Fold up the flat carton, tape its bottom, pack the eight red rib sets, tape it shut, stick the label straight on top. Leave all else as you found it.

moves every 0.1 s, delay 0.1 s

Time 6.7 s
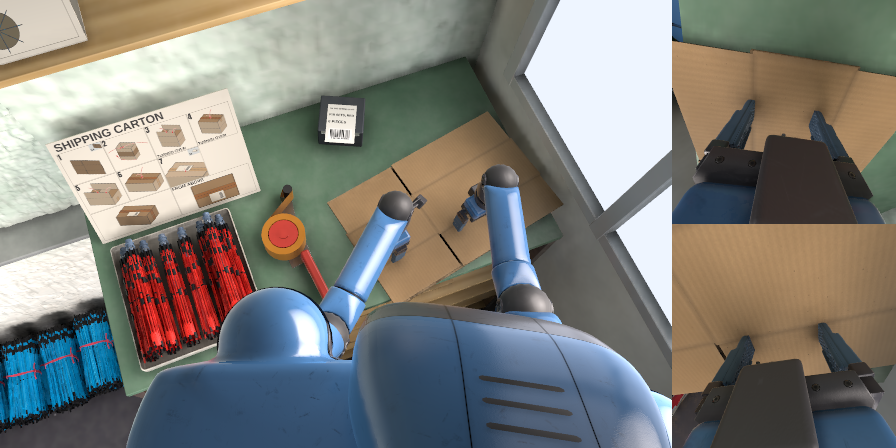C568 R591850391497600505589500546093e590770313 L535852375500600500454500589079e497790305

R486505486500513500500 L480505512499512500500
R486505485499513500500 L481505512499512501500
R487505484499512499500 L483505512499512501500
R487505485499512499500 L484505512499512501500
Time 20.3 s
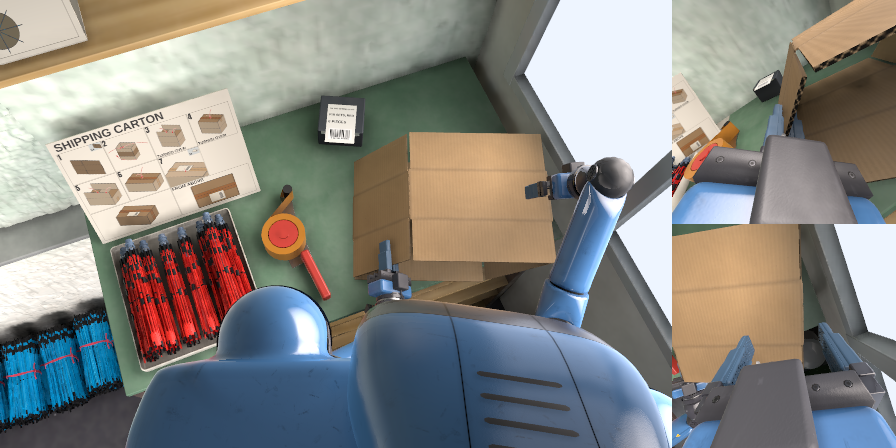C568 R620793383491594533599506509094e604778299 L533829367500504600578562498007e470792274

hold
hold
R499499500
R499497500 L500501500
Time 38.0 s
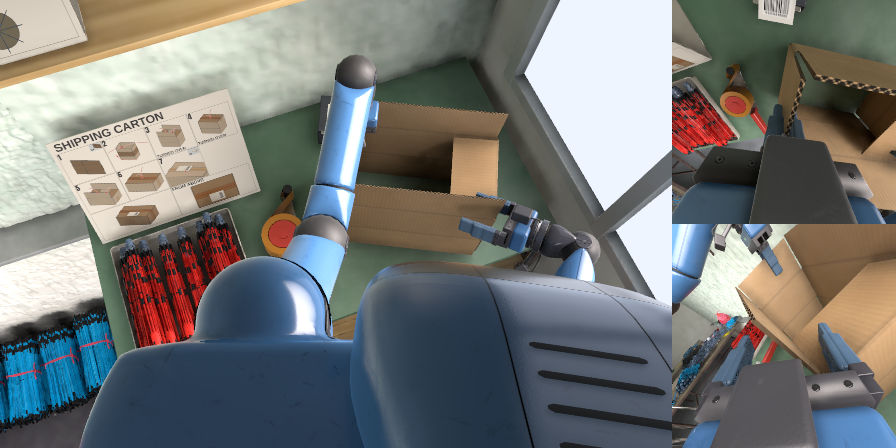C568 R573790371413518546549544575093e596761272 L513788411500600495599499488007e496744338

R500503501 L500501501499499501540
L500501500499499500540
L500500501500500500531
L500500501500500500500
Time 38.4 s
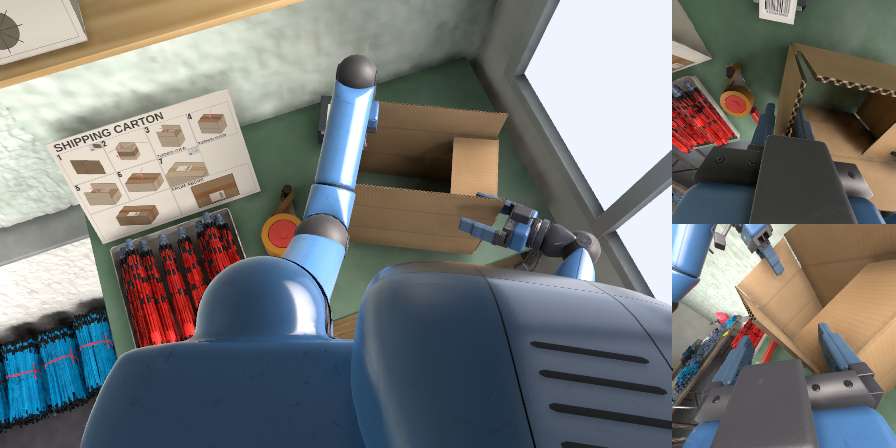C568 R573790371413518546549544575093e596761272 L513788411499600494599500489034e496744338

hold
L500497501501500500500
L500481503508500499500
L501464505516500498500
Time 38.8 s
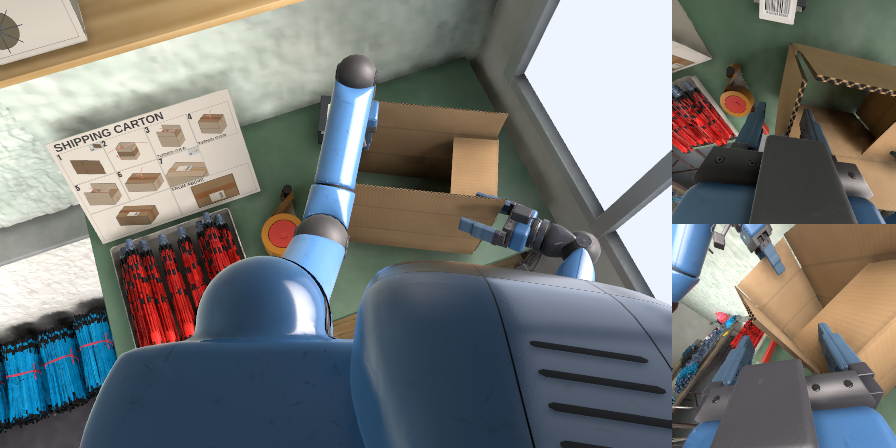C568 R573790371413519546549544575093e596761272 L513787411499600495599500488051e496744337

L502457509519500498500
L501458512518501498500
L497468516517510495500
L494480518517519493500
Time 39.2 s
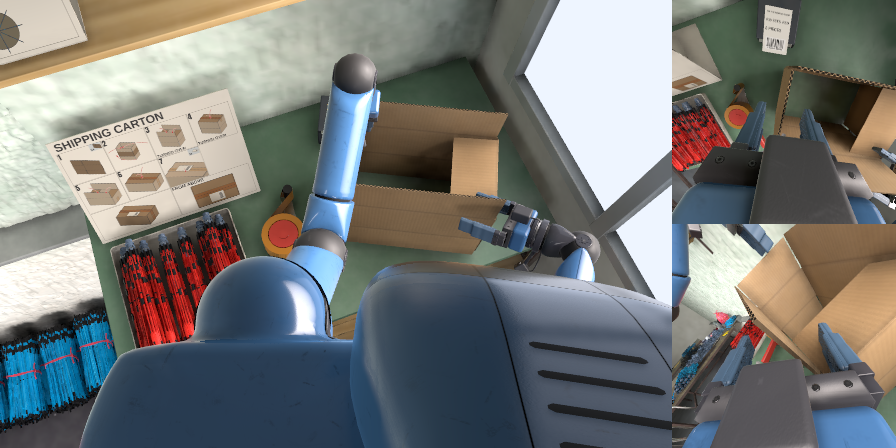C568 R573790371413519546549544575093e596761272 L513770414503598521599499488051e495748332

L492487518517523492500
L492489516517524492500
L492489514518524492500
L493490513519524492500
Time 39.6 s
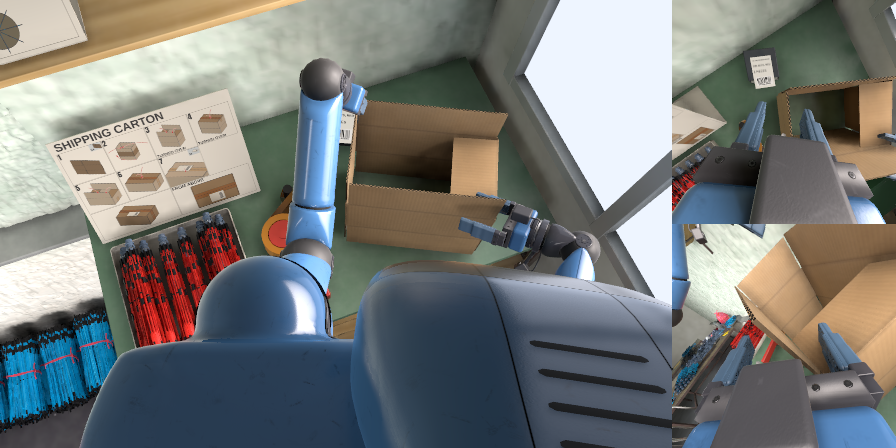C568 R573790371413519546549544575093e596761272 L510762422525588541589495455051e489751329

L494491512519523493500
L494490510519523493500
L494490508520523493500
L494490508520522493500
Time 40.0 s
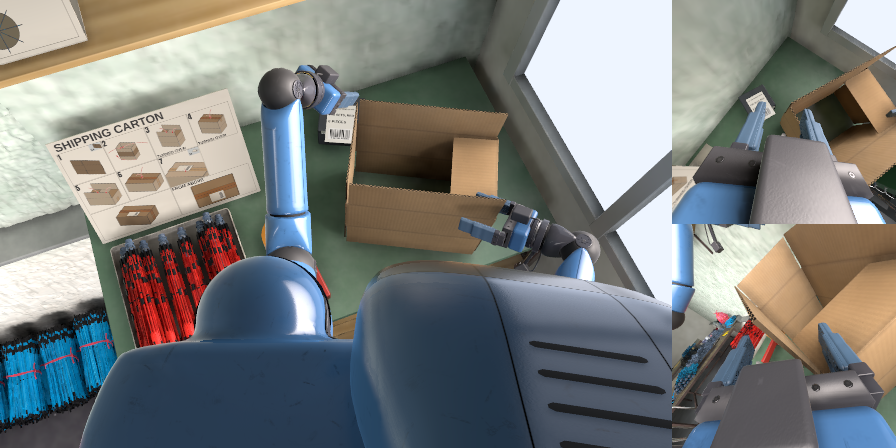C568 R573790371413519546549544575093e596761272 L507758426552570550567504426051e481753326

L495489507521521492500
L495489506521521492500
L494489504521521493500
L494488503522520493500
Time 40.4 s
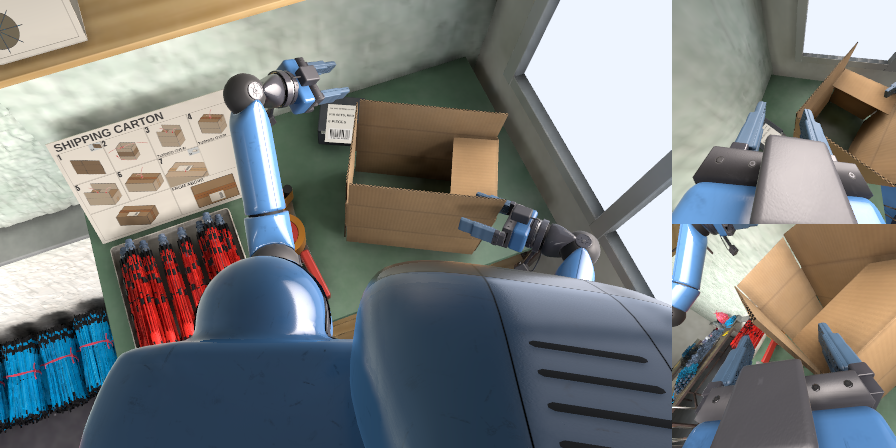C568 R573790371413519546549544575093e596761272 L505753429575546547541523412051e475751328

L494489501523520492500
L495490500521518492500
L497494500513511495500
L499498500
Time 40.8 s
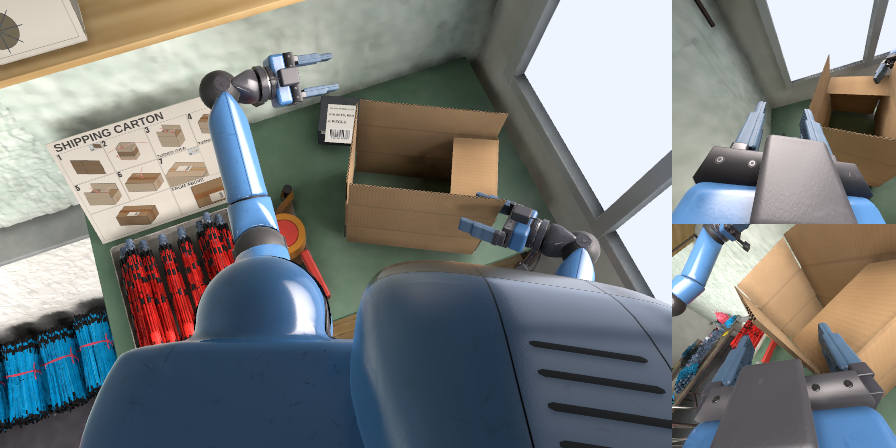C568 R573790371413519546549544575093e596761272 L502748430592522533519549415051e469746334

hold
hold
hold
hold
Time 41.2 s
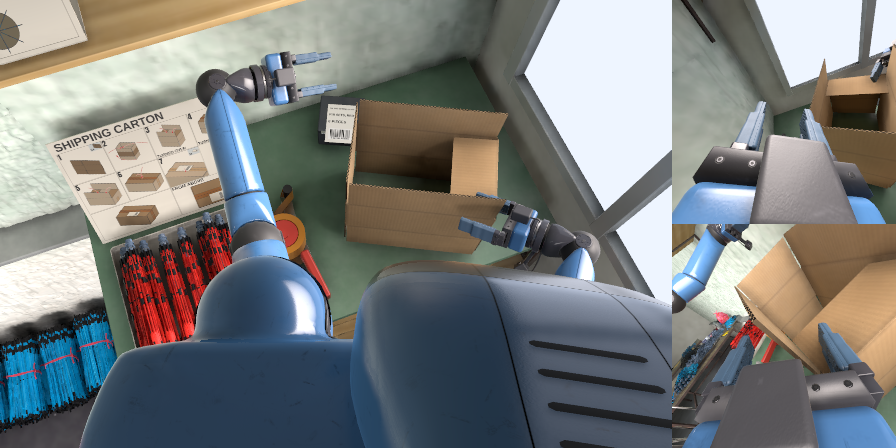C568 R573790371413519546549544575093e596761272 L502747429593520531517552416051e469745335

L501501501
L502501501
hold
hold
hold
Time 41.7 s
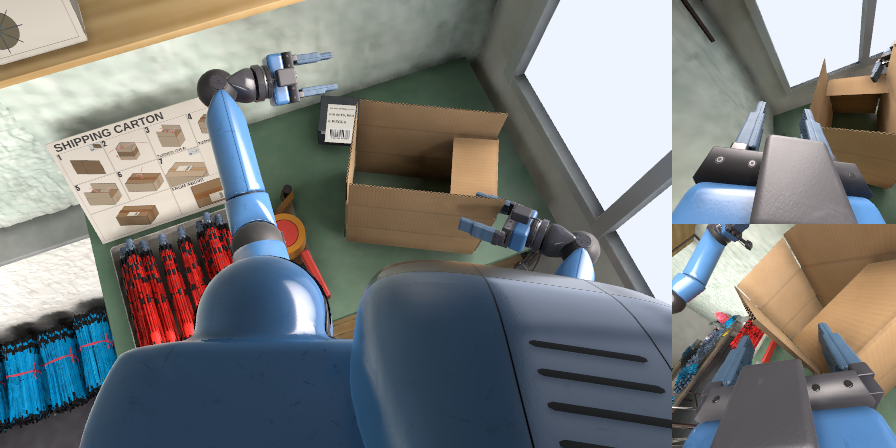C568 R573790371413519546549544575093e596761272 L502747430593520531517552416051e469746335

L500501501
R501502500 L500504501
Re500507498 L500507501e500506501
Re499513497 L500510501e500511501
Re499516497 L501513501e500514501
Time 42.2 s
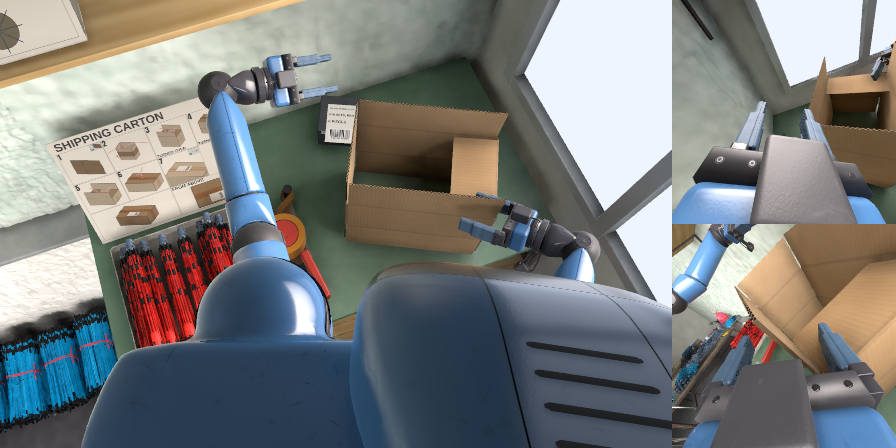C568 R573790371413519546549544575093e596762272 L502750430593520531517552416051e469747335

R501501500e499516497 L501515501e500515501
Re499518498 L501517500e500517500
Re499519498 L500518500e500519500
Re499520498 L500520500e500519501
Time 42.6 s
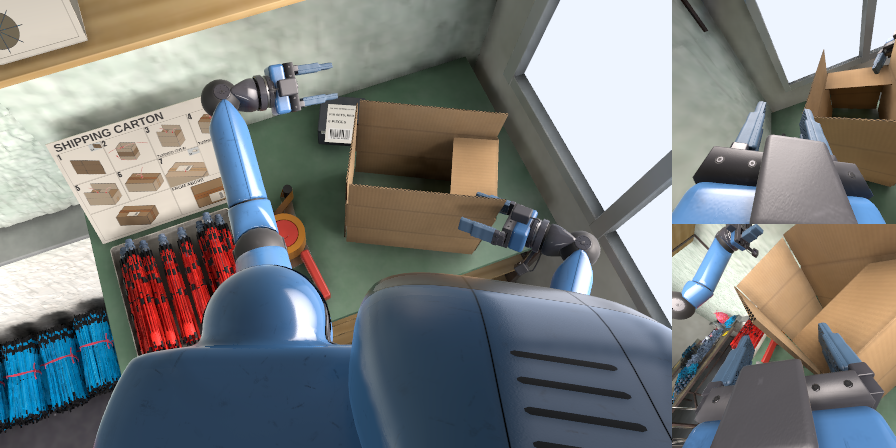C568 R573790371413519546549544575093e595770271 L502756430593520531517552416051e469754335

Re500520499 L500520501e500519501
Re500520499 L501519501e500519501
Re500519500 L501518500e500519501
R501502501e500517500 L500516500e500517500
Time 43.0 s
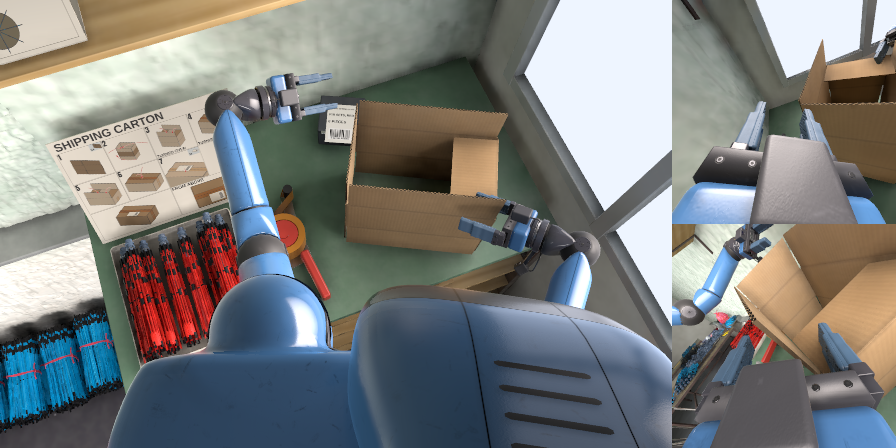C568 R573790371413519546549544575093e595779270 L502766430593520531517552416051e469762335

Re500515501 L500514500e500514501
R501503500e500512500 L500512501e500511501
Re500509500 L501509501e500508501
L501505501e500505500
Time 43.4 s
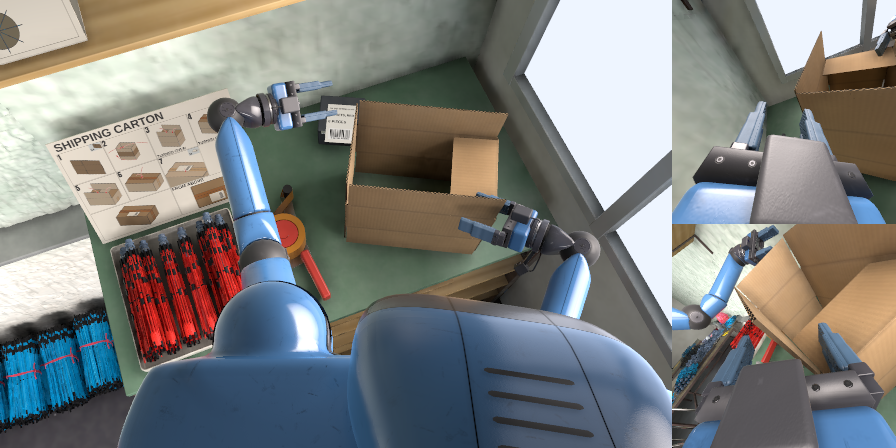C568 R573790371413519546549544575093e595785271 L502772430593520531517552416051e469769335

hold
hold
L500499498502502500540
L500498496503503499540
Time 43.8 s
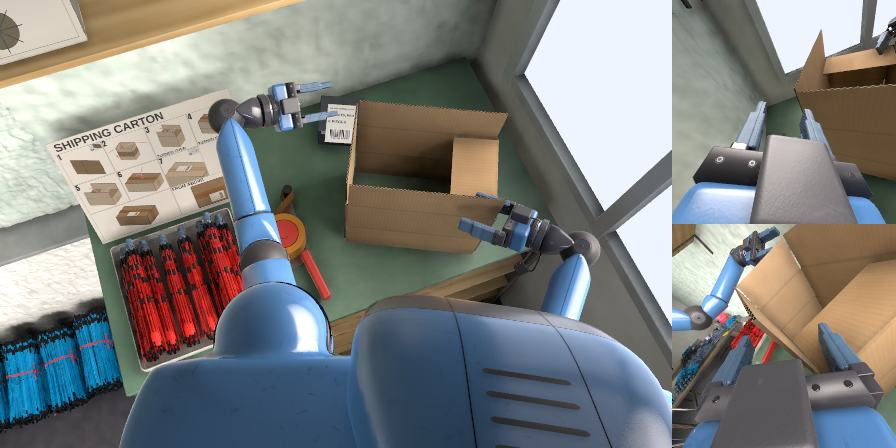C568 R573790371413518546549544575093e595787271 L502772430593520531517553417051e469770335

L500498498502502499540
L500500500501501499536
L501500500
L501500500
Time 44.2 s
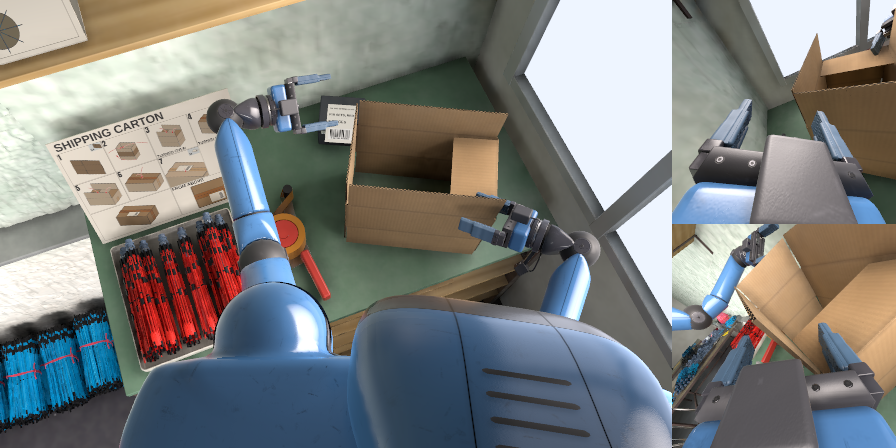C568 R573790371413518546549544575093e595787271 L502772429594517529515555418087e469770336

hold
hold
L509505498499496500500
L518509496499493500500
L522508495500494500500
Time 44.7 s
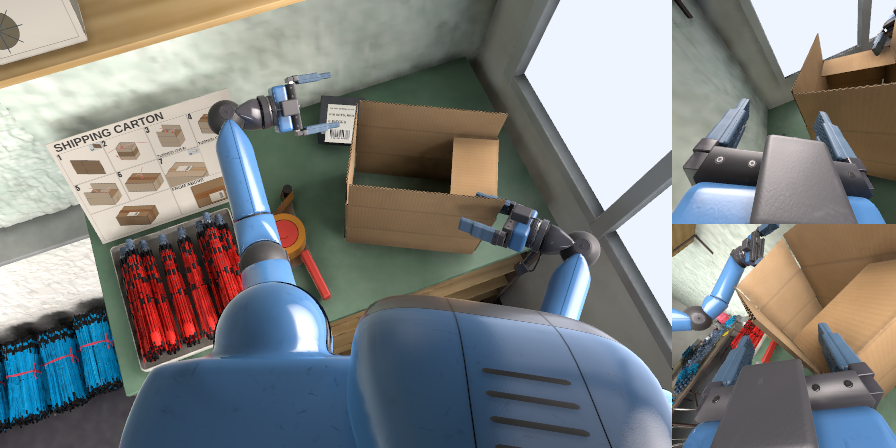C568 R573790371413519546549544575093e595787271 L504772428593517531517554418094e470772334

L523506496500496500500
L523507497
L524508497
L523512497
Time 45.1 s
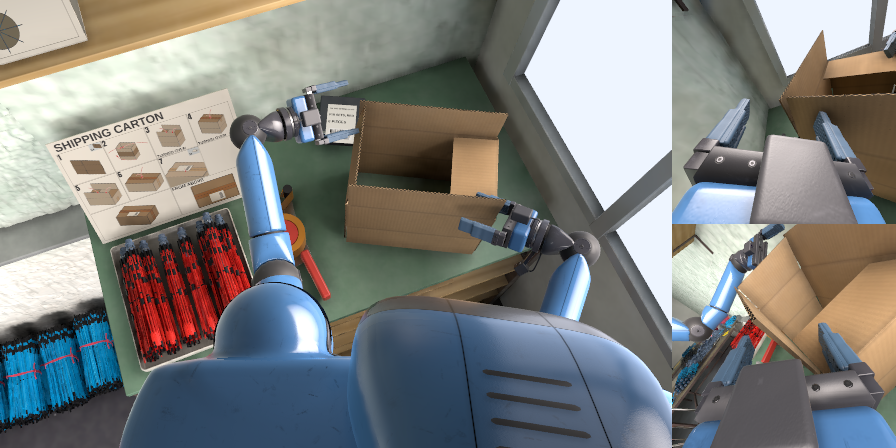C568 R573790371413518546549544575093e595787271 L512775426591517537522554419093e475777327

L520517497
L516522496
L512526496
L507528497
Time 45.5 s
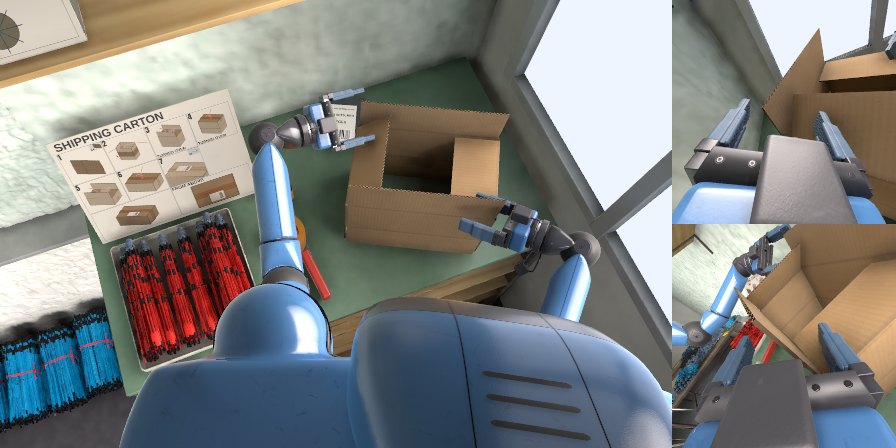C568 R573790371413519546549544575093e595787271 L522780424591517537523554419093e478779324

L503527497
L499519498
hold
L498509499
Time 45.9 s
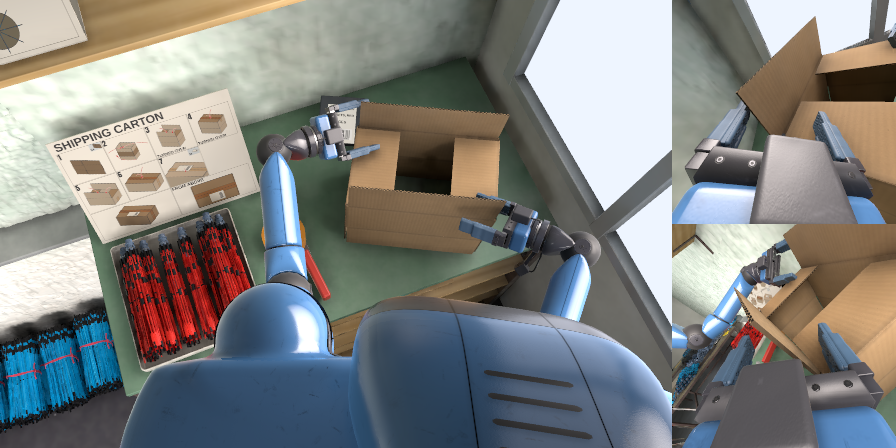C568 R573790371413518546549544575093e595787271 L524788423591515537524554419092e479780322

hold
R501501503
R506494503499496500500
R511485504500493500500
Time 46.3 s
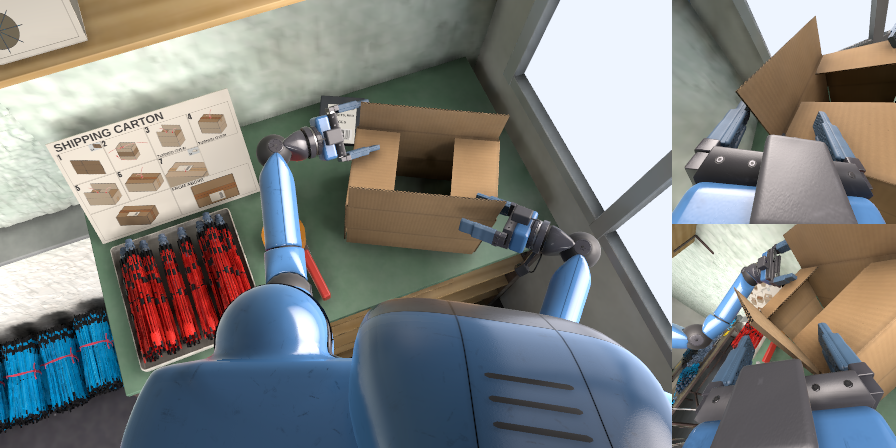C568 R573789371413518545549545575093e595787271 L524788423591515537524554419092e479780322

R512482508500495499500
R511483512501498499500
R509488514
R506494514
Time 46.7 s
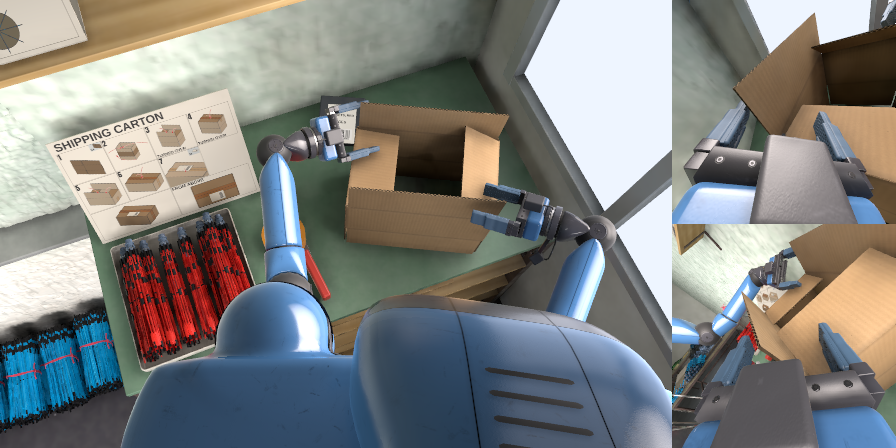C568 R578783374410519539543544579094e599784279 L524789423591517537523553419093e479780322

R498503510499500500500
R492510505498500500500
R491515501498501501500 L499504501
R493516500498501501500 L499504501501501501500
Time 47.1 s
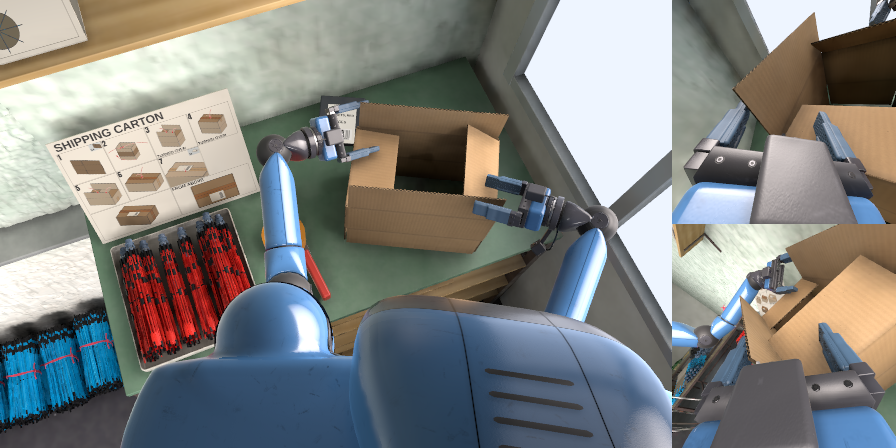C568 R578783378410519539543545579094e600783282 L524789423591517537523553419093e479780322

R494518498497502501500 L499504501501502501500
R496519496497502501500 L500504502501503501500
R496514494498503500500 L501503503501504501500
R495509492498504500500 L502503504501505501500
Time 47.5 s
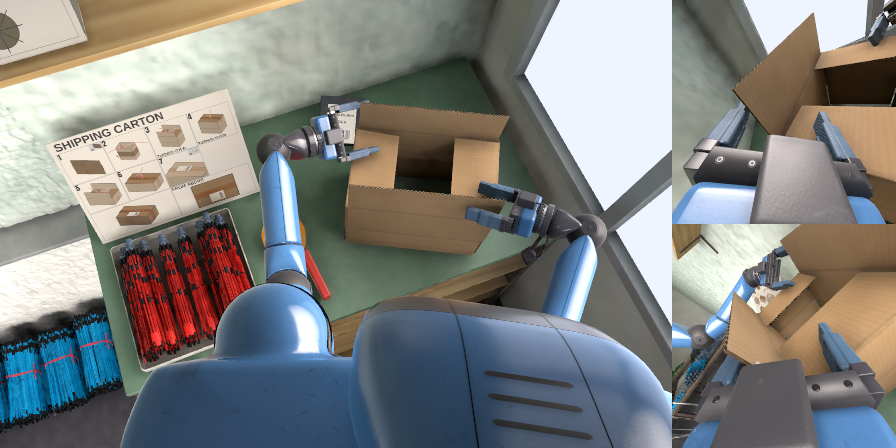C568 R576789377410518540544547577094e599784280 L524789423592517536522553418094e479779323

R494507492497505500500 L503504505501505501500
R493507493496505501500 L503504505501504501500
L502503503501503501500
hold
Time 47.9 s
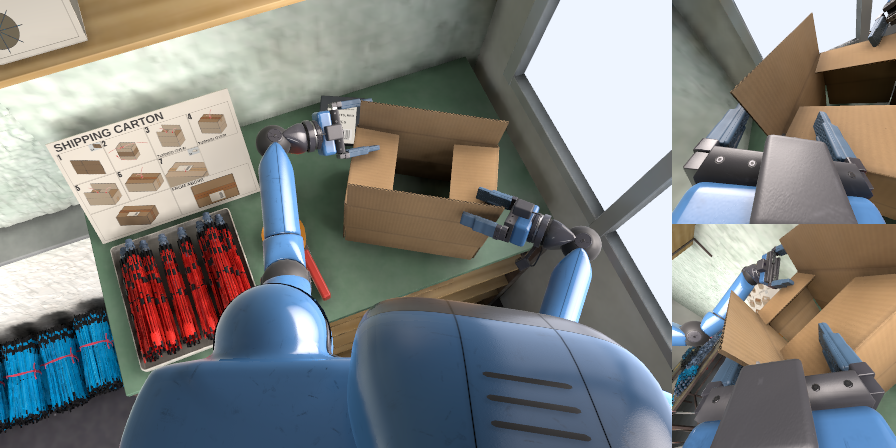C568 R574790374414518547550545574094e596786273 L525789424594518528515553417094e479776328

hold
hold
R500502502488498507500 L499502498507498501500
R502499505481497511500 L498500495512496502500
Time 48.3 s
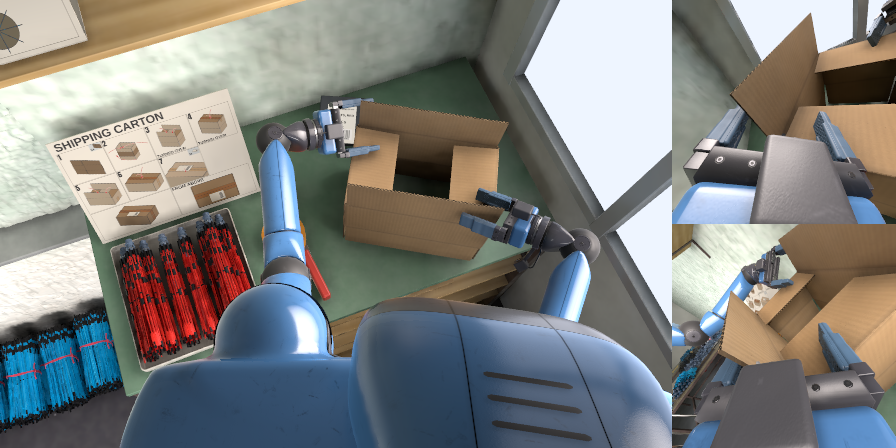C568 R574789374414518547550547573094e596786272 L525789424594518528514555418094e479776329

R501501504485498509500 L499501496
L499503499503500501500
hold
hold
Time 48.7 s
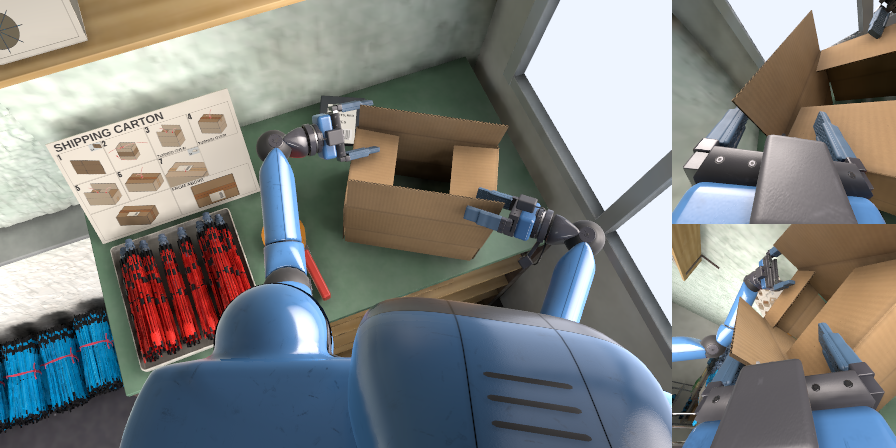C568 R575788375411517543544559567093e598785277 L525788422593516532516562423094e479778325

R503509507486500509490 L501506492513500503460
R507511513475500515490 L503509485524500505460
R507516512472500516490 L504513485525500507490
R506519511474500516490 L505519490524500507490
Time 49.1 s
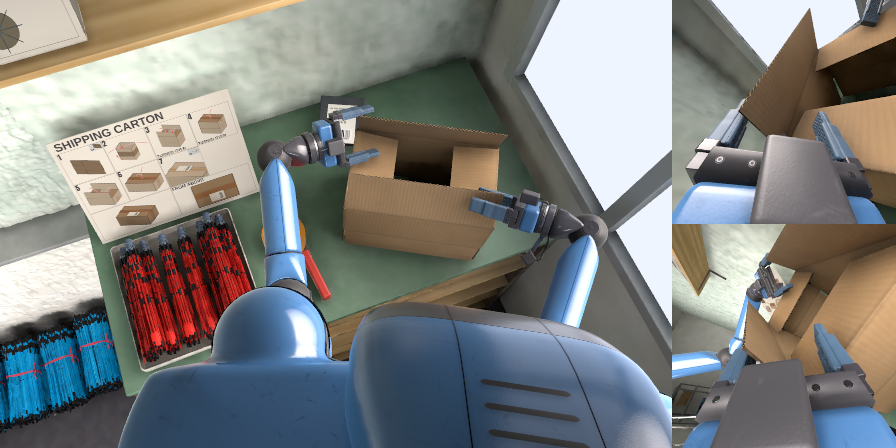C568 R577787377409514539536575555078e600783281 L525787418593512536514577438091e480781320

R505522513477501514490 L505523494521501506490
R503523512479501512490 L504522498519501505490
R502523511481501510490 L503524499516501504490
R501522509483500508490 L502524501513500502490
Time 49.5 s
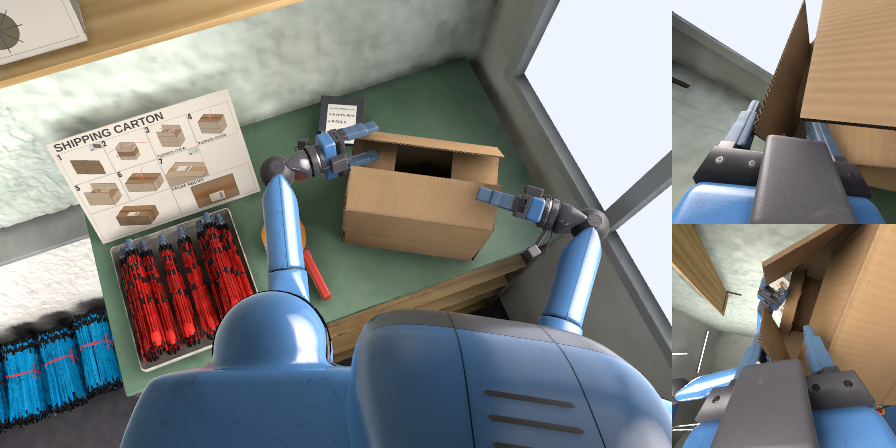C568 R579789381407508537522591535048e603780287 L526788412592508538507593463061e481783313

R501521507486500507490 L501522502510500502490
R500519506489501506490 L501521503507500502490
R500517504491501504490 L500518504505500501490
R499515503494500502490 L500517503504500500490
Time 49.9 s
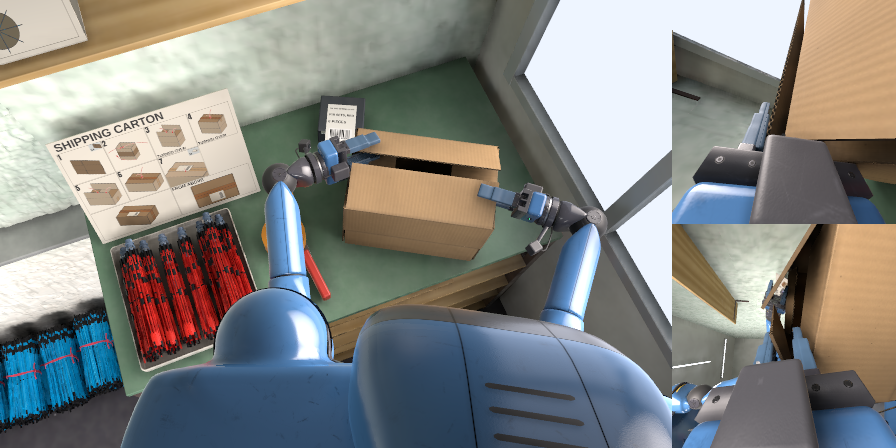C568 R580792383407505536513597522021e604778291 L527791411592507539503597475034e481785310

R499512503496500501490 L501513504502500499490
R498510502497501501493 L501511504500500498490
R498508501498501500495 L500508503500500498490
R498508500498500500495 L500507502500500499492
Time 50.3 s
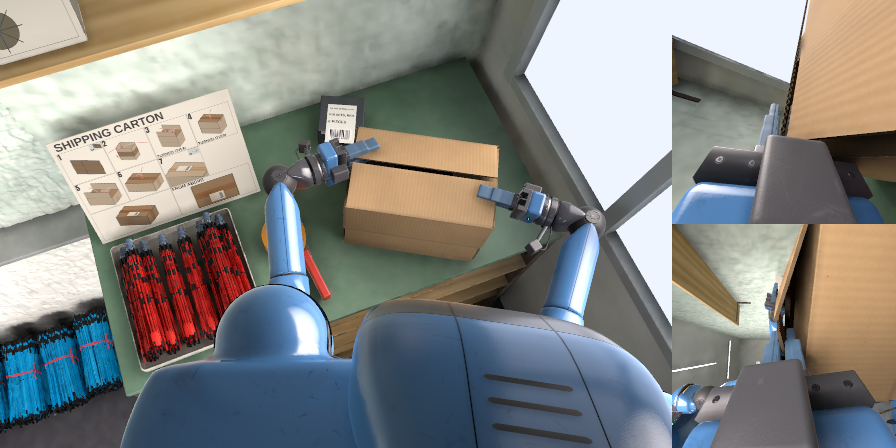C568 R581793383407504535511597520009e604778291 L527793411592506539503597477011e481785310

L500506503500500499495
L500505503500499499495
L500505503500499499495
hold
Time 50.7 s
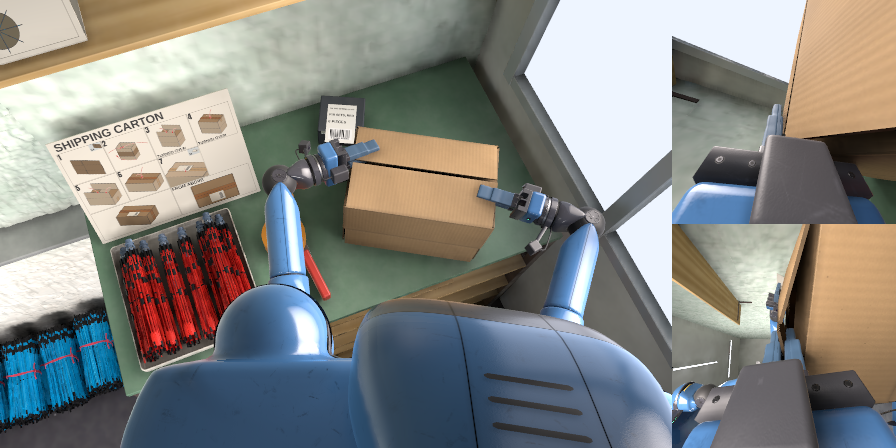C568 R581793383406503535510597520008e604778291 L527793411592507539503597478009e481785310

L500502504498499497540
L500492509487499494540
L499482514476499492540
L497479515474499491540
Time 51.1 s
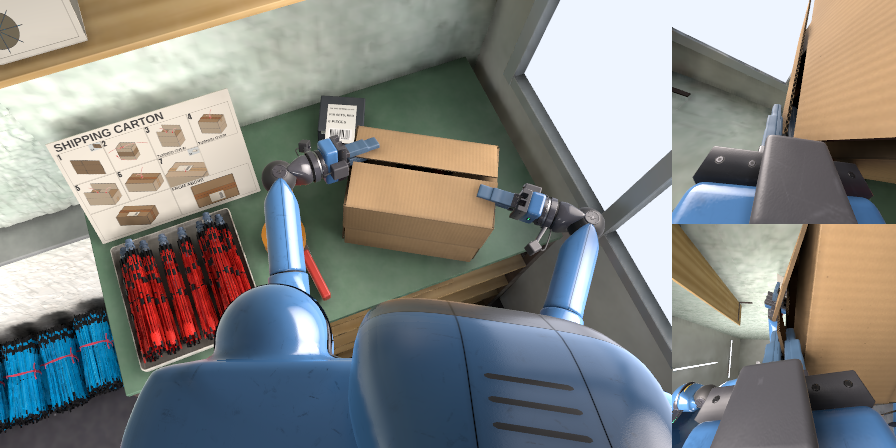C568 R581793384407502536510597521008e604778291 L527792413592511537503593464011e481784311

L497482513477498491540
L496489510479499493540
L496491508482500494540
L497493507485499496540
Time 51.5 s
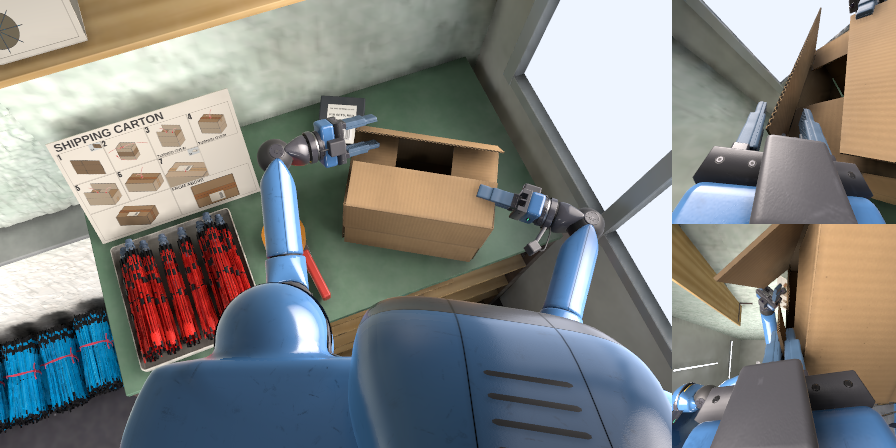C568 R581793384407502536510597520008e604778291 L525784418593515534512575435049e480782318

L498494504487500497540
L502486499487501498539
L507480493485503499500
L507487484482504500500
